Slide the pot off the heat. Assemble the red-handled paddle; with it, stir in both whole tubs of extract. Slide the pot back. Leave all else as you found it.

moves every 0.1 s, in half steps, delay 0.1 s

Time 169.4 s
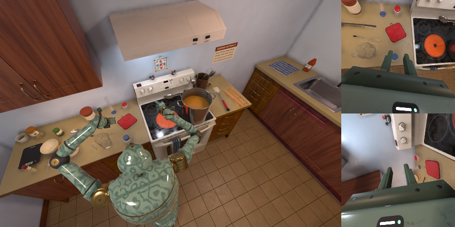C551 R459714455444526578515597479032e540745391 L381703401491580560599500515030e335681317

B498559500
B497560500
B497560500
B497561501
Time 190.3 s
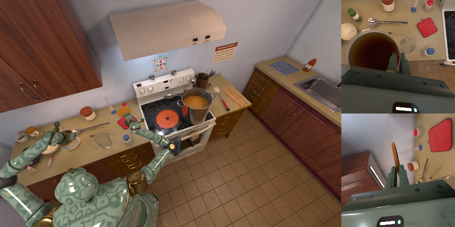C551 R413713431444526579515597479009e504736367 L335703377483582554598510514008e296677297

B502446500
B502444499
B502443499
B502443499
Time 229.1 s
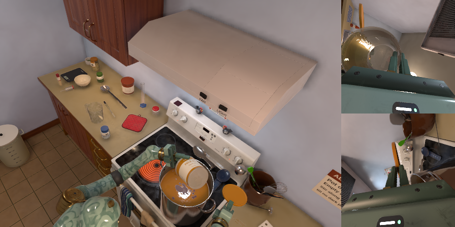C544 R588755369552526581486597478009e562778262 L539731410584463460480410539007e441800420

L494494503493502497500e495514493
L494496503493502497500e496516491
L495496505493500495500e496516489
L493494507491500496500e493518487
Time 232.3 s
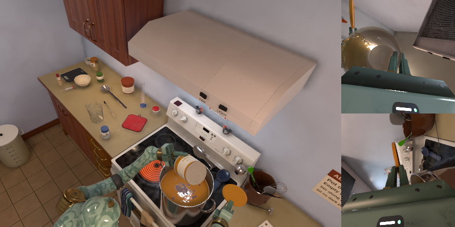C544 R588755369552526581486597478009e562778262 L536729413581454464475417549007e441804417

L505502493502500502500
L506502491505500503500
L505502493509500504500
L505504493509500504500
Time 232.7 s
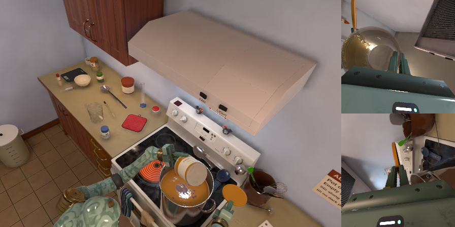C544 R588756369552526581486597478009e562778262 L538729412582457463476414546007e441802418

L505502493509500504500
L505502493507500503500
L503502493507500503500
L501500496
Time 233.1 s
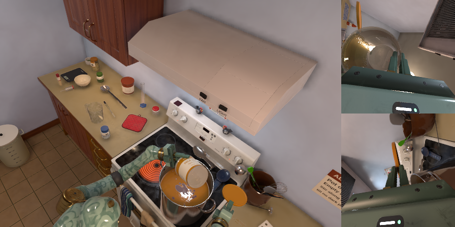C544 R588756369552526581486597478009e562778262 L539730411584462460479411541007e441800420

L502500498502500502500
L501500496502500502500
hold
hold
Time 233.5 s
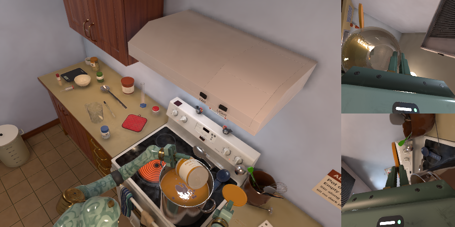C544 R588756369552526581486597478009e562778262 L539730410584464459480410538007e441799421

hold
L498498500
L496498501498500498500
L496498503495500497500
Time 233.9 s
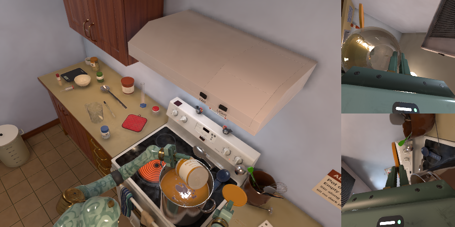C544 R588756369552526581486597478009e562778262 L539730410584464459480410538007e441800421

L496498503495500497500
L494496503495500497500
L493494505493500495500
L493494507491500496500
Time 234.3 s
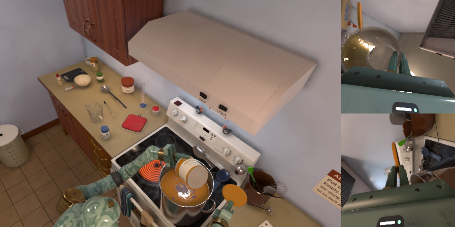C544 R588756369552526581486597478009e562778262 L538730411583461461478412542007e441801419

L493496505491500496500
L491496506489500496500
L491494508489500494500
L491494508489500494500
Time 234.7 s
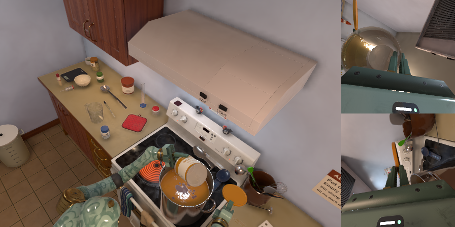C544 R588755369552526581486597478009e562778262 L537729413581454464475417549007e441804417

L491496508489500494500
L491494508489500494500
L491494508489500494500
L491496508489500494500
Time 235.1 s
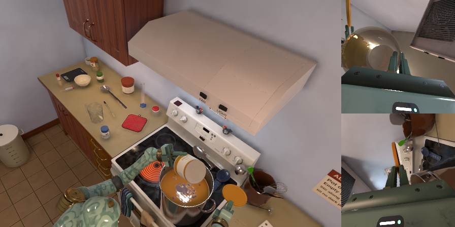C544 R588756369552526581486597478009e562778262 L535728415580449468472422555007e442807414

L489494508489500494500
L491494508491500494500
L493496507491500494500
L495496505493500495500
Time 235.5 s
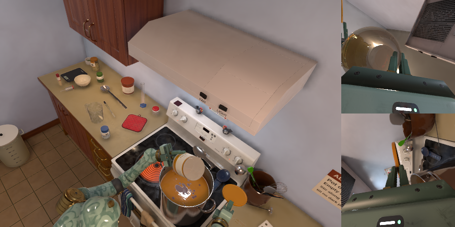C544 R588755369552526581486597478009e562778262 L533728417577443472468427561007e443809411

L494496503495500497500
hold
hold
hold
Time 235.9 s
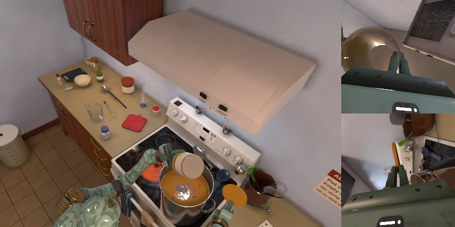C544 R588755369552526581486597478009e562778262 L533727417576441474467430563007e443810410

hold
hold
hold
hold
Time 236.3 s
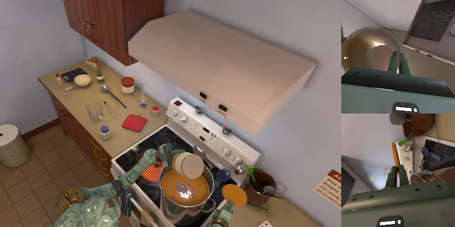C544 R588756369552526581486597478009e562778262 L533727417576441474467430563007e443810410

hold
hold
hold
L505500493507500503500
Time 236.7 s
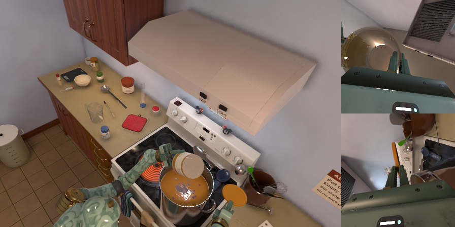C544 R588756369552526581486597478009e562778262 L533727417576441474467430563007e443810410

L512504486516500509500
L520508476527500515500
L526512466538500519500
L530514464545500524500
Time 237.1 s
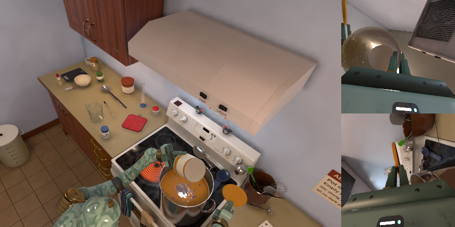C544 R588755369552526581486597478009e562778262 L537729412582455463475415547006e441803418

L534516463550500525500
L534516463550500525500
L535516461550500525500e511436524
L535518461550500525500e518432517
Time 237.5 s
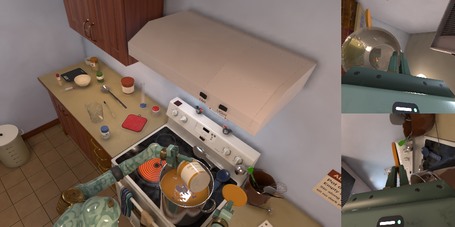C544 R588756369553526581486597478009e562778262 L544733405587484453491402516006e443788426

L533518461548500527500e515424515
L527520462548498527500e516422509
L523524459550500525500e513424504
L519526462550500525500e514424497
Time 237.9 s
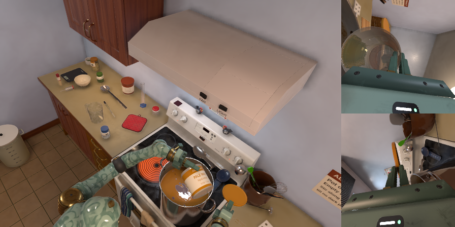C544 R588755369553526581486597478009e562778262 L552738396587520454511403479006e448770428

L518526464550500525500e517422491
L514520469550500525500e519420482
L510514476548500526500e518418476
L503508481548500526500e518418468
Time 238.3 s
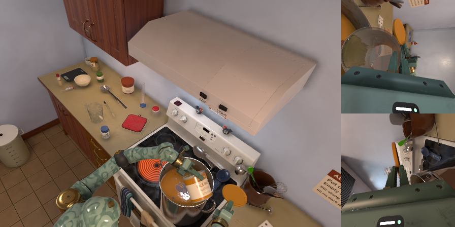C544 R588756369553526581486597478009e562778262 L555743389580551468528422444006e453751424

L497504493548500526500e512422469
Re497492494 L481498508543498522500e498430480
L461498522539498521500e480444494
Re503506504 L446500537534498518500e465456511
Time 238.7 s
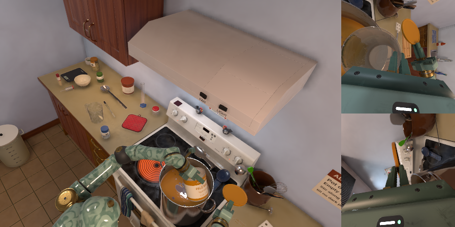C544 R588756369552526581486597478009e562776261 L553745389569572490540451422006e454736419

L434498549530498517500e451464522
L421500558526498517500e439472530
L412492562525498516500e427470534
L405496565523496514500e422480537
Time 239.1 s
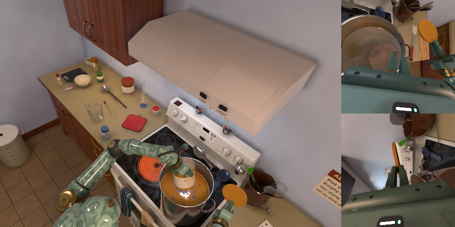C544 R588756369552526581486596478009e562778262 L538745401559580509546475415006e442728425

L403494569523496514500e417478534
L407496569523498514500e418480528
L416496561521498512500e423486523
L437498545514498510500e442492515
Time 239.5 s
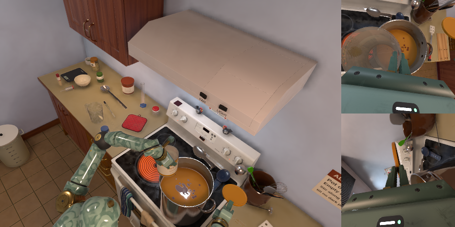C544 R588756369552526581486597478009e562778262 L517744416551582525549495413006e424724431

L461498528509498506500e463496509
L480496514e478496504
Le492496500
L500498498500500502500
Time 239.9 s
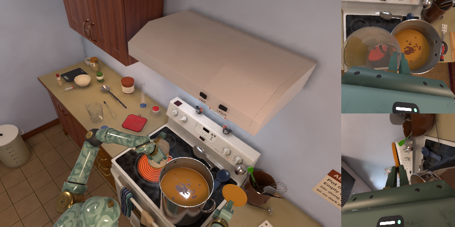C544 R588755369552526581486597478009e562778262 L509744421548582530550502414006e420723432

hold
hold
hold
hold
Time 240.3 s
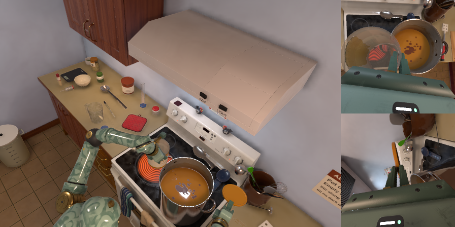C544 R588755369552526581486597478009e562778262 L509744421547583530550503414006e420723431

hold
hold
B500501500
B500504500
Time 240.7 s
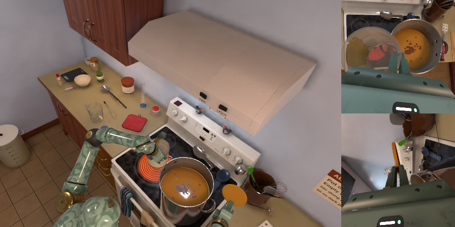C544 R588756369552526581486597478009e562778262 L509744421547583530550503414006e420723431

B500508500
B499511500
B499514500
B499516500
